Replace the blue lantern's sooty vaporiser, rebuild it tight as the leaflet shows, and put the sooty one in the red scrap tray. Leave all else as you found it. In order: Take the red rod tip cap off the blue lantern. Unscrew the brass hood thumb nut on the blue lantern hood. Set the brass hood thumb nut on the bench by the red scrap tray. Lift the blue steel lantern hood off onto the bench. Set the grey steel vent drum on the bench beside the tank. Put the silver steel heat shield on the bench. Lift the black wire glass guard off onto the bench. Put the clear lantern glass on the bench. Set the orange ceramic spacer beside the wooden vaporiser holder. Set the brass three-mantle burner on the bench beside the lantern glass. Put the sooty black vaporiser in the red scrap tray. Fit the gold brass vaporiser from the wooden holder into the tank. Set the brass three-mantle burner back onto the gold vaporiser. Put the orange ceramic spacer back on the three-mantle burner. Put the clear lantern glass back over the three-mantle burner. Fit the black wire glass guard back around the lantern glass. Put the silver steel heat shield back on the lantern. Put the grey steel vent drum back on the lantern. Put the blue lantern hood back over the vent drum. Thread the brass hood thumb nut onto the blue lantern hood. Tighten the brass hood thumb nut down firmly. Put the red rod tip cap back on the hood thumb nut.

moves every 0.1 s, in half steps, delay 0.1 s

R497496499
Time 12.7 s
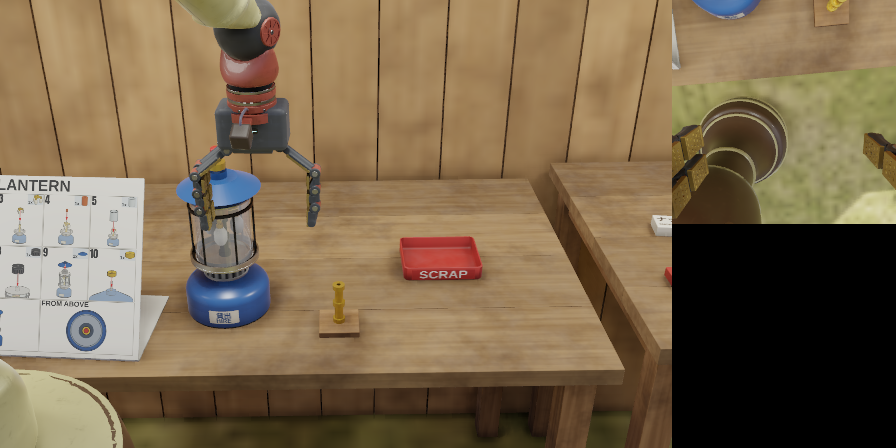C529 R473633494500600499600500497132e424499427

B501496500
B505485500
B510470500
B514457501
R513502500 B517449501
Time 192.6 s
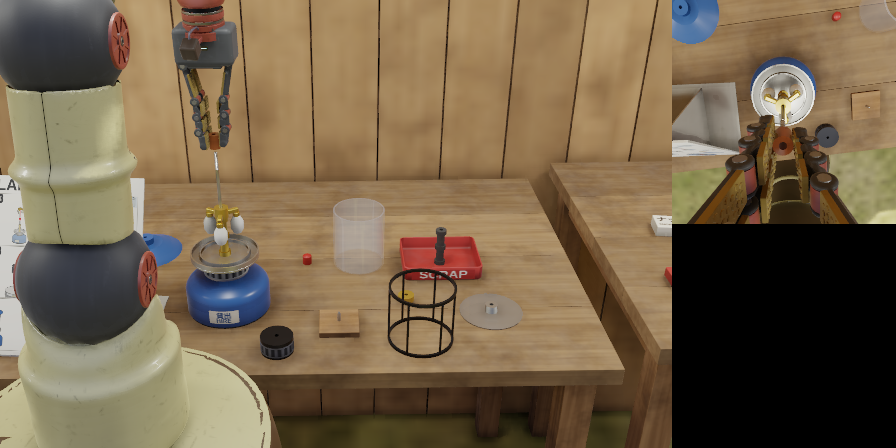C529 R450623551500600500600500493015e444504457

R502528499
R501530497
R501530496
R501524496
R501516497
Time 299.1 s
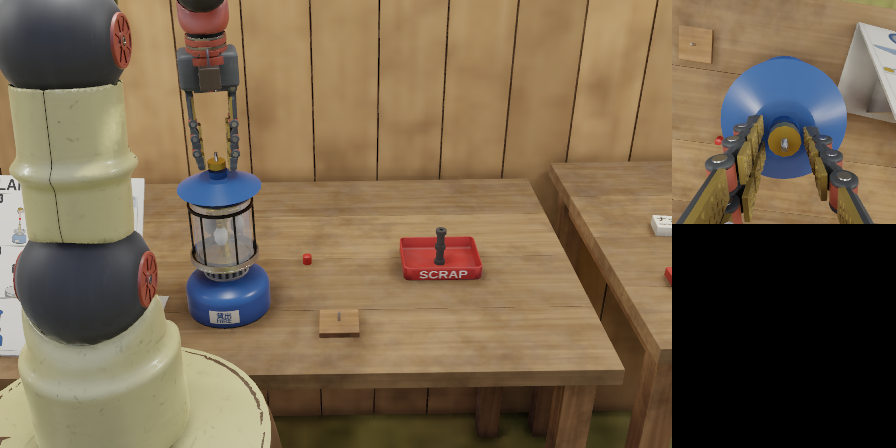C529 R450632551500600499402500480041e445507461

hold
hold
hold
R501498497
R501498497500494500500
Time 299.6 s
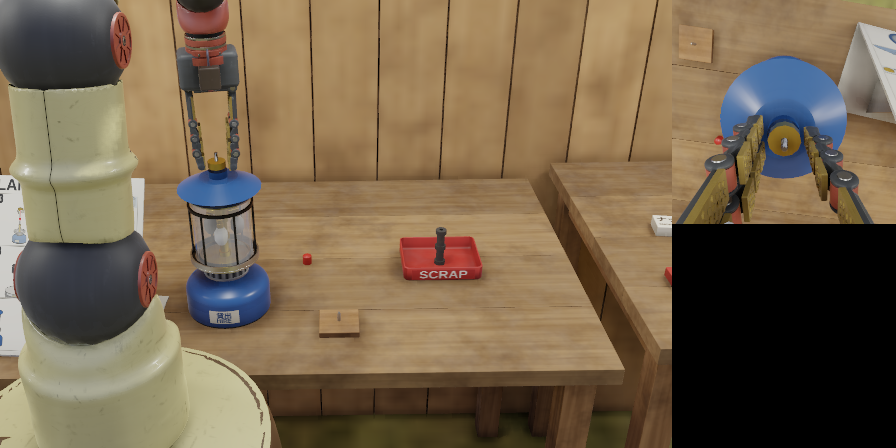C529 R450632551500600499402500480037e445507461

R501498497500456500500
R501496497502412499500
R501496497502392499500
R501496497500390500500
R503496497500390500500
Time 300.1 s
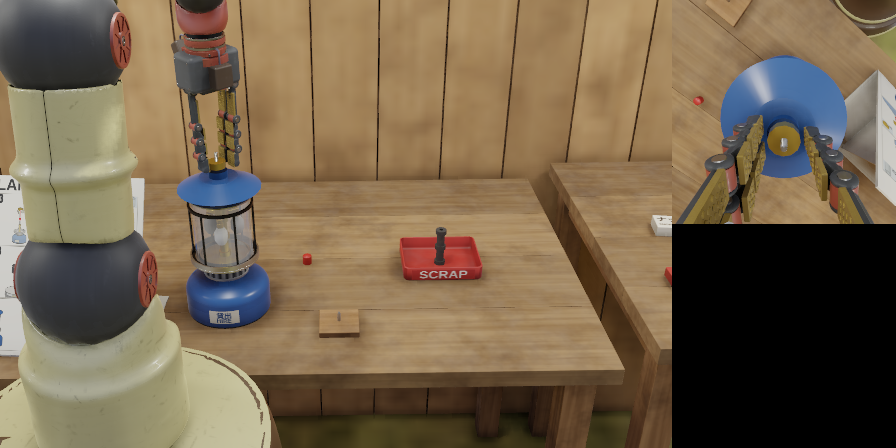C529 R450632551500600500433500426037e444507461

R504498499500390500500
R503498497500388500500
R501496497500388500500
R501496497500390500500
R501496497499390498500
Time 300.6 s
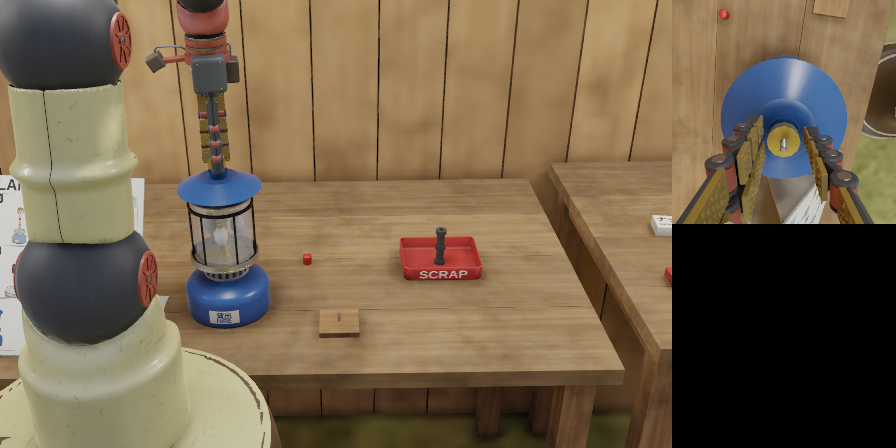C529 R450632551500600500529500404037e445507461

R501498497499390498500
R502498499500390500500
R504498499500388500500
R504496499500388500500
R501496497500390500500
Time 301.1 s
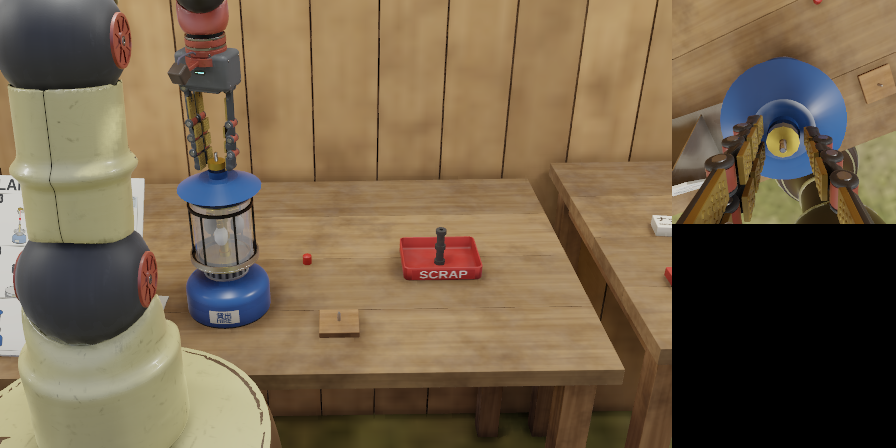C529 R450632551500600500597500476037e444508461

R501496497500390500500
R501498497500390500500
R501498497502390499500
R501498497502388499500
R501496497500388500500
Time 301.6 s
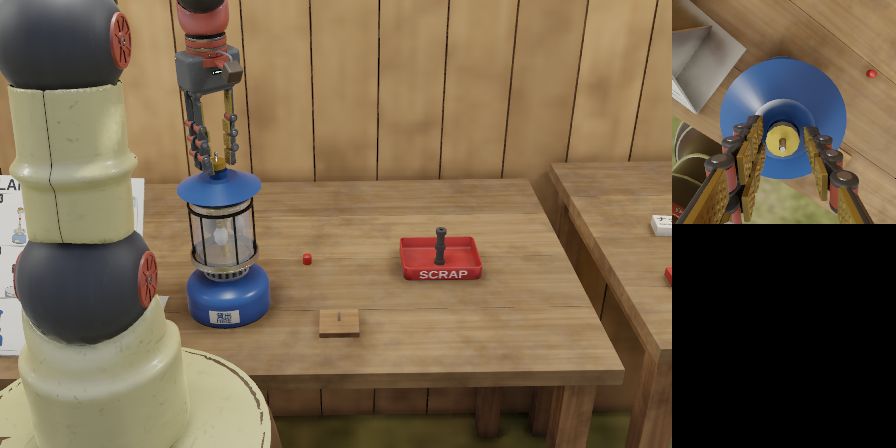C529 R450632551500600500571500570037e445507461

R501496497500390500500
R502496499500390500500
R501496497499390498500
R501496497502390499500
R499498498502388499500
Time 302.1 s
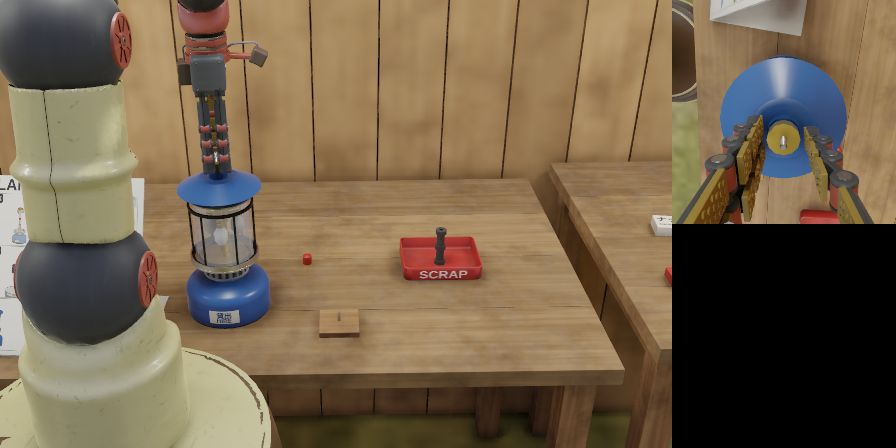C529 R450632551500600500477500597037e445508461

R501498497500388500500
R501498497500390500500
R501496497500398500500
R501496497500434500500
hold
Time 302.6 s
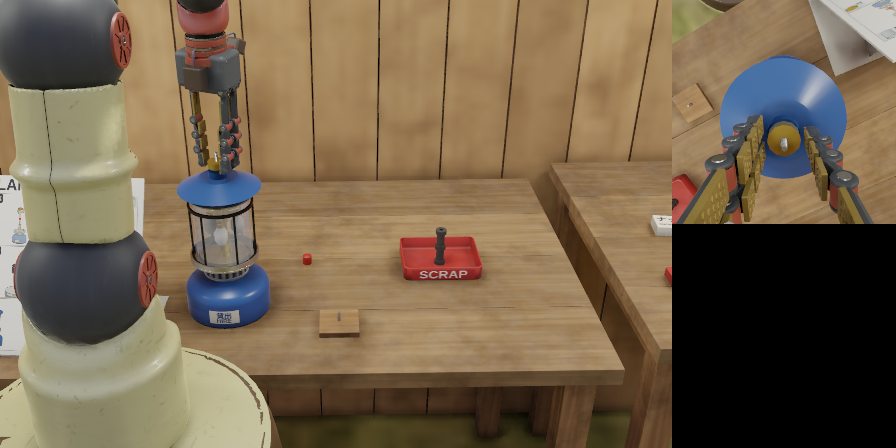C529 R450632551500600500407500536037e445508461

Re502494512
R501496497500500500482
R501498497
hold
hold
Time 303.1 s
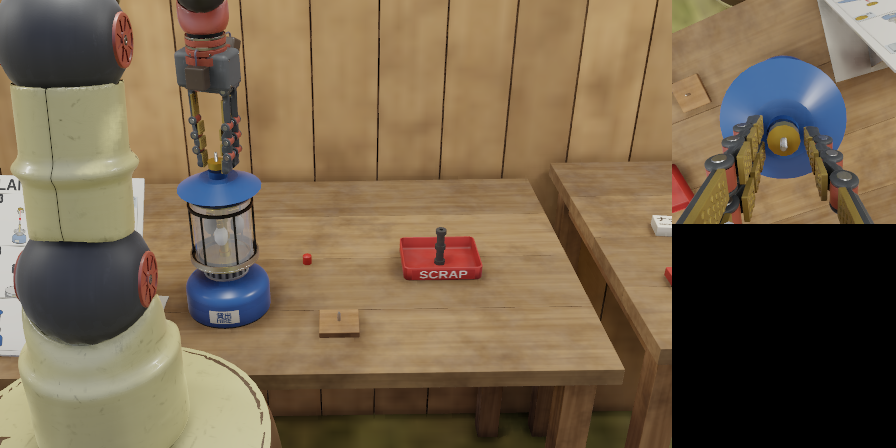C529 R450632551500600499405500531037e445507462

hold
hold
hold
hold
R501496497502508499500
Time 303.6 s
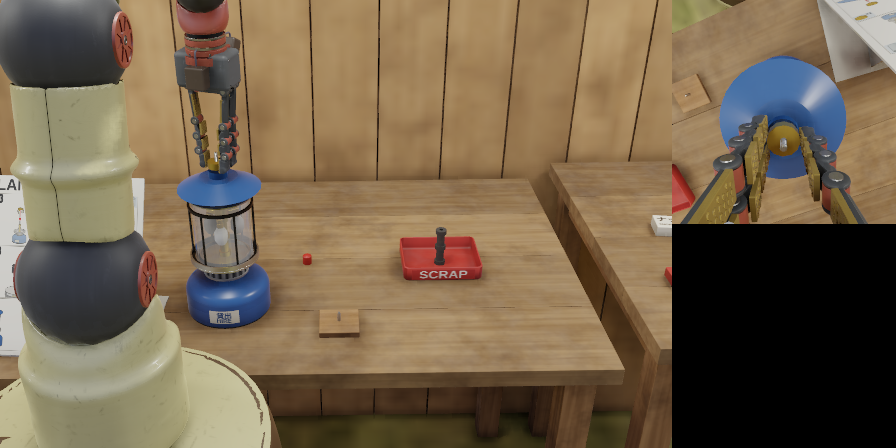C529 R450632551500600499405500532028e445507462

R501496497502546499500
R501496497500588500500
R504496499501606502500
R504496499501610502500
R504496499501612502500
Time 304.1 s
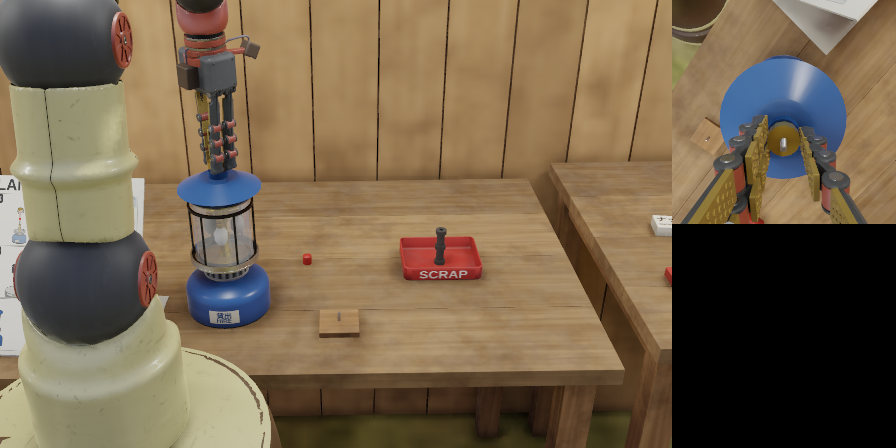C529 R450632551500600500442500582028e444507461

R502496499501612502500
R502496499501610502500
R502496499500610500500
R504496499500612500500
R504496499501612502500
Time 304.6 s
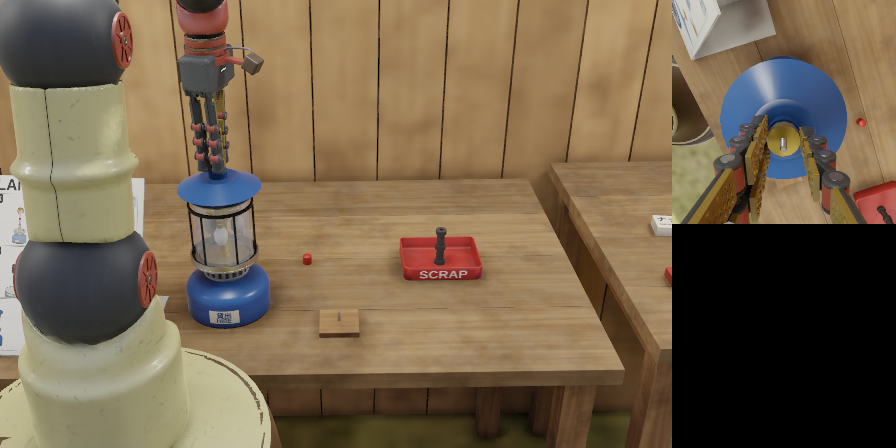C529 R450632551500600500540500592028e444507461

R504496499501610502500
R504496499500610500500
R502496499500610500500
R502496499500612500500
R503496497503612501500
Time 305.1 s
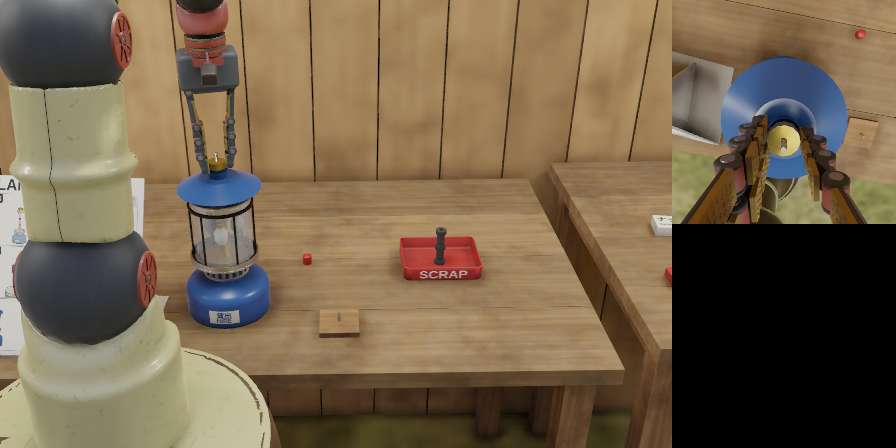C529 R450632551500600499599500513028e444507462

R503496497503610501500
R504496499500610500500
R504496499500612500500
R503496497501612502500
R503496497500610500500
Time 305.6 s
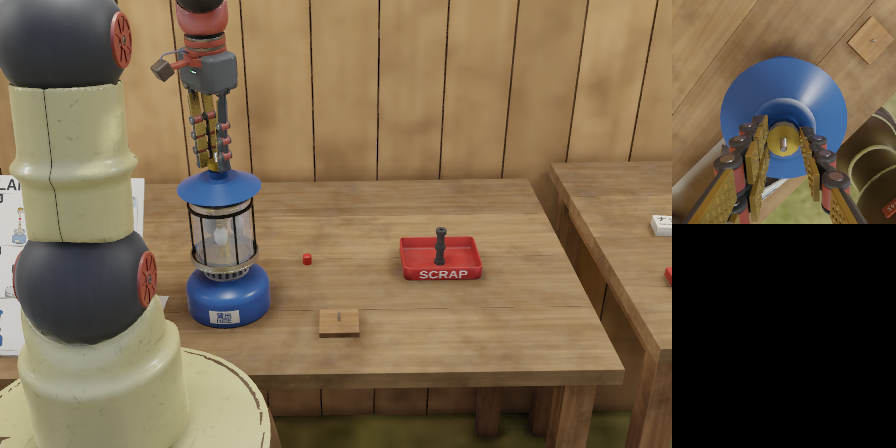C529 R450632551500600499562499421028e444507461

R501496497500610500500
R501496497502612499500
R501496497500612500500
R503496497500610500500
R503496497500610500500
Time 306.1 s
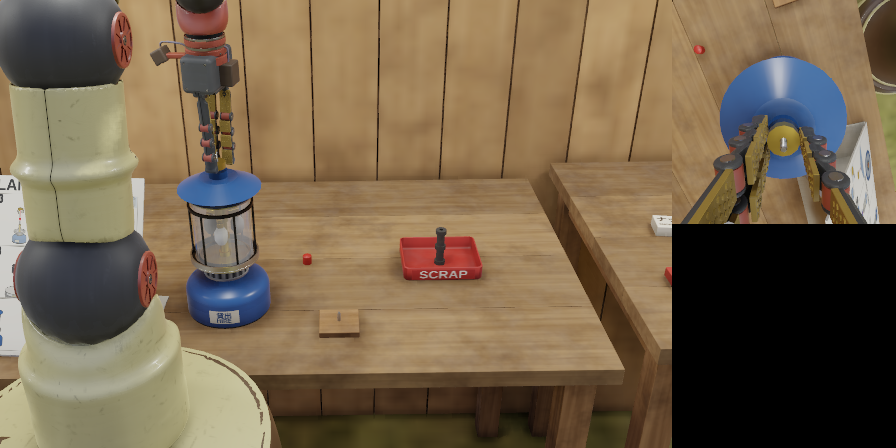C529 R450632551500600499465499406028e444507461

R503496497500612500500
R503496497500612500500
R503496497500604500500
R503496497500564500500
R503496497500524500500
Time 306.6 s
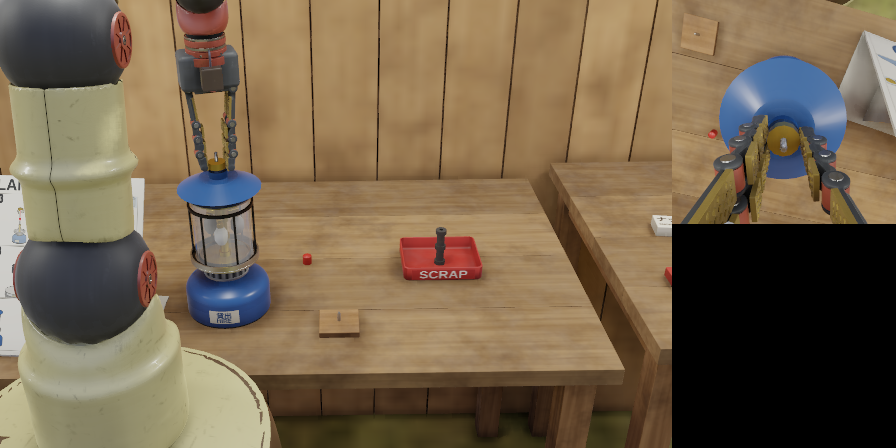C529 R450632551500600499403500476028e444507461

hold
hold
R503496497500498500515
R503496497500498500509
hold
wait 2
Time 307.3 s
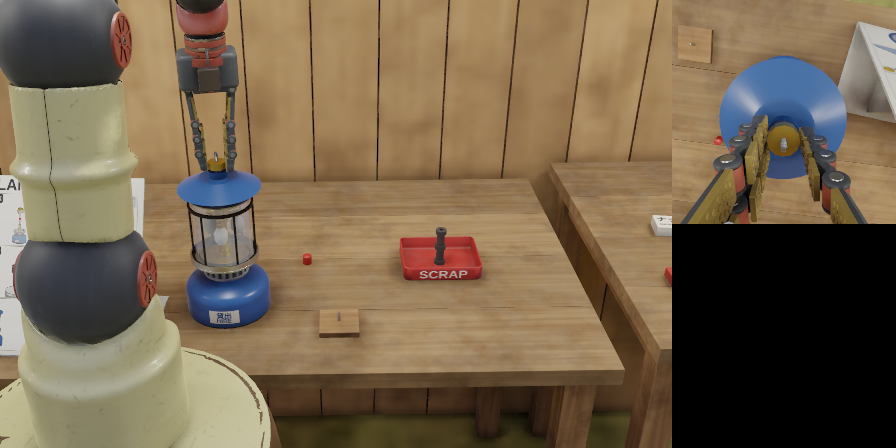C529 R450632551500600499402500480030e444507461

Re502496512
R500498500500492500500
R500498500500454500500
R501498496500414500500
R502498495500394500500
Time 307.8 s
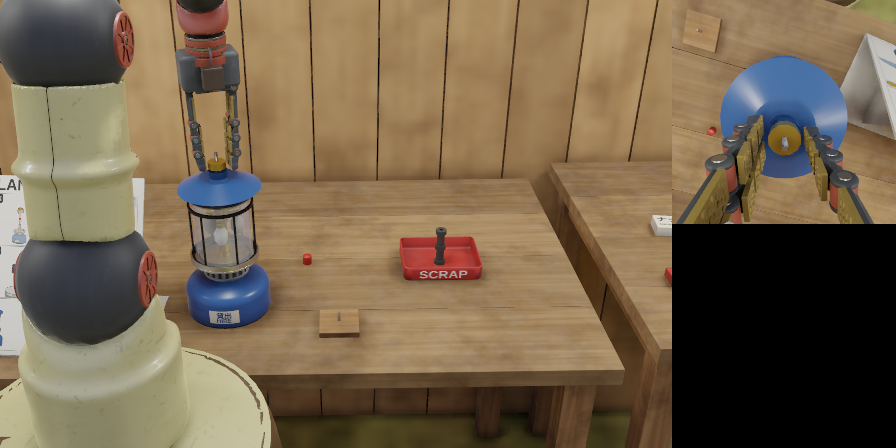C529 R450632551500600499409500458037e444507462

R502496495500390500500
R501496497500388500500
R501498497500388500500
R501498497500390500500
R503496497500390500500
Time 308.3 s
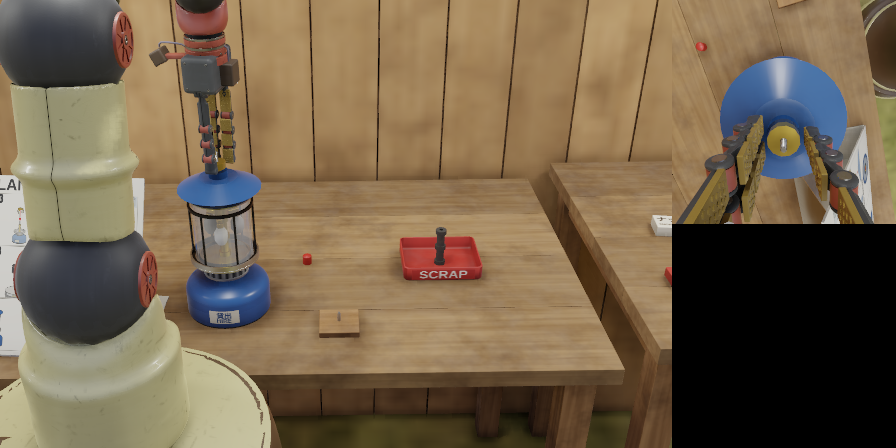C529 R450632551500600500488500401037e444507462

R503496497500390500500
R503498497500390500500
R502498499500388500500
R502496499500388500500
R502496499500390500500
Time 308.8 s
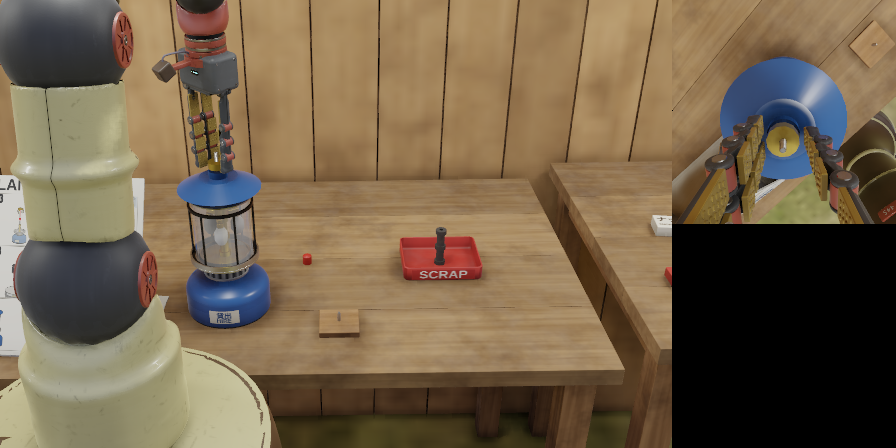C529 R450632551500600500579500439037e444507461

R501496497500390500500
R501498497500390500500
R501498497502390499500
R502496499502388499500
R501496497500388500500
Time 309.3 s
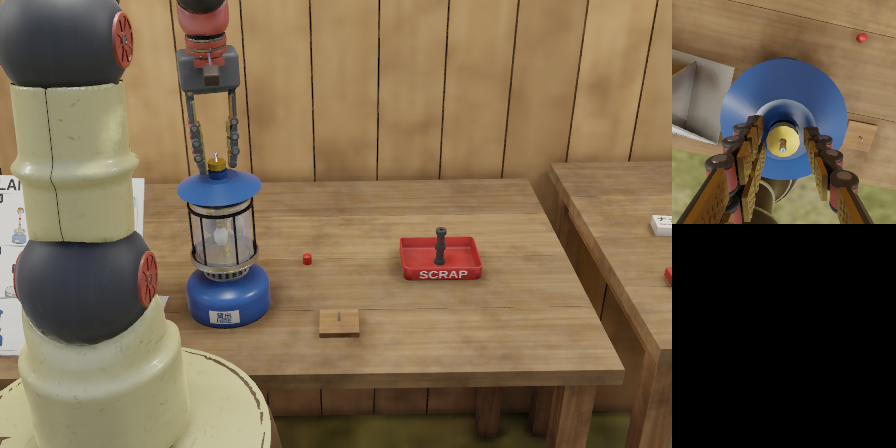C529 R450632551500600500593500536037e445507461

R501496497499390498500
R501498497499390498500
R502496499500390500500
R501496497500390500500
R501496497502388499500
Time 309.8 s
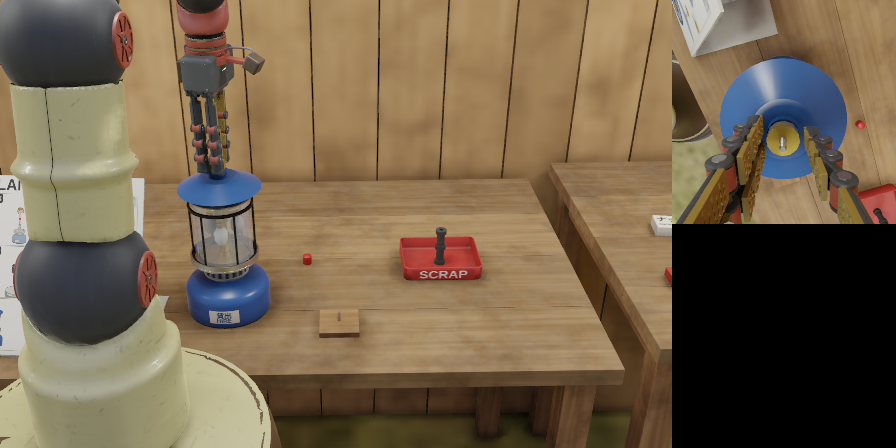C529 R450632551500600500518500598037e445507462

R501498497502388499500
R501498497500390500500
R501496497500390500500
R501496497500390500500
R501496497500396500500
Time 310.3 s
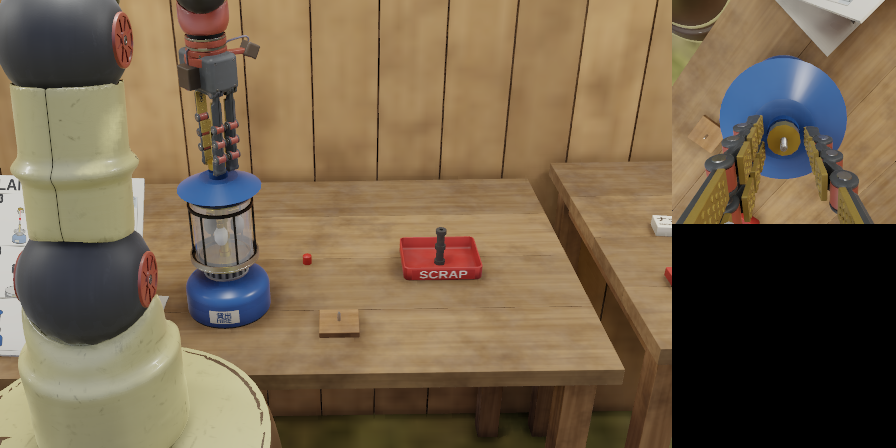C529 R450632551500600500425500566037e445507461

R501496497500434500500
hold
hold
R501498497500500500482
hold
hold
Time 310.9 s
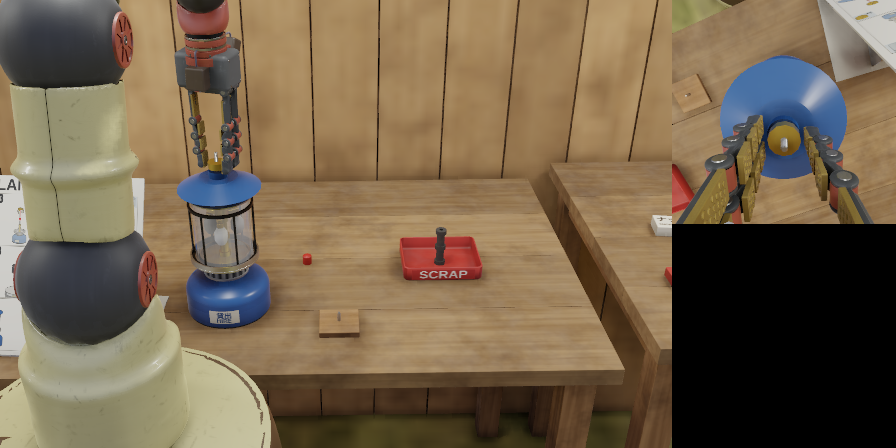C529 R450632551500600500405500532037e445507461

hold
hold
hold
hold
hold
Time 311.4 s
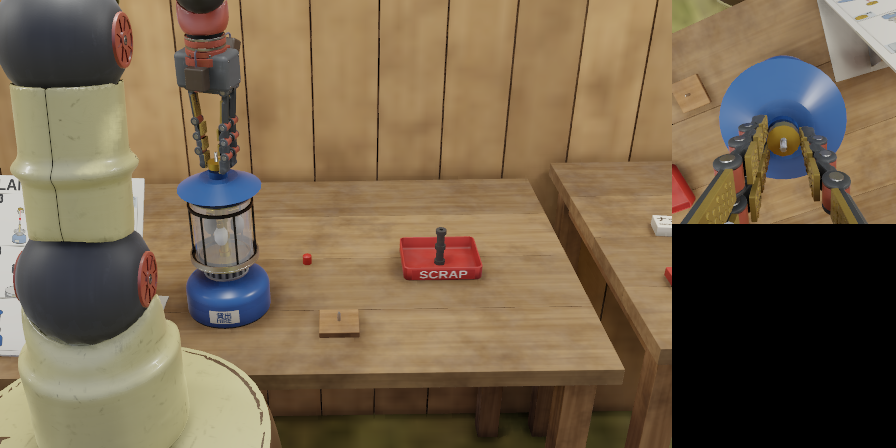C529 R450632551500600500405500532028e445507462

R501496497500508500500
R501496497500544500500
R501496497500584500500
R503496497500604500500
R504496499500608500500
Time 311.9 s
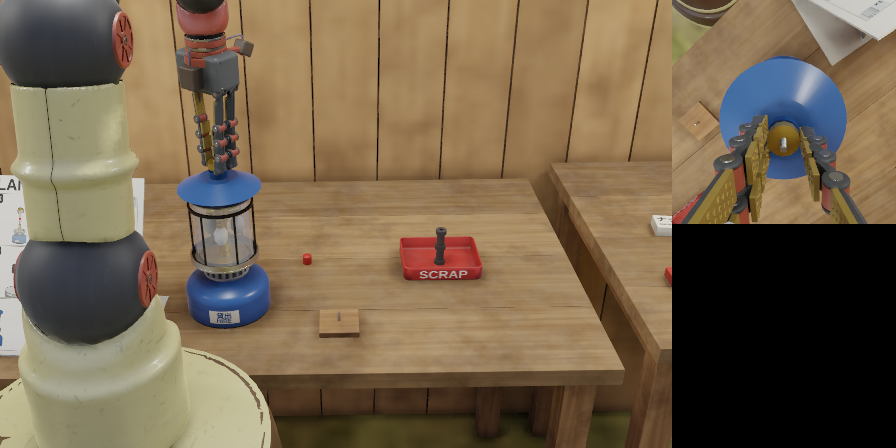C529 R450632551500600500426500567028e444507461

R502496499500608500500
R502496499501608502500
R502496499501608502500
R502496499500608500500
R502496499500608500500
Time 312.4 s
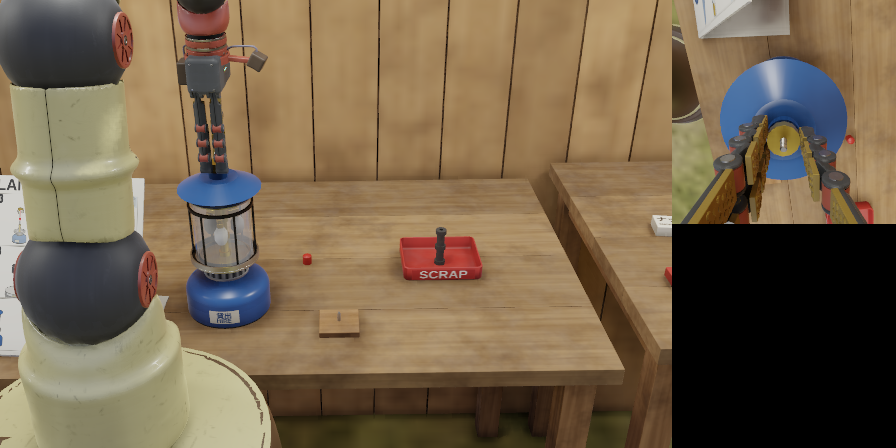C529 R450632551500600500517500599028e445507462

R502496499500608500500
R504496499502610499500
R503496497502610499500
R503496497501608502500
R504496499501608502500
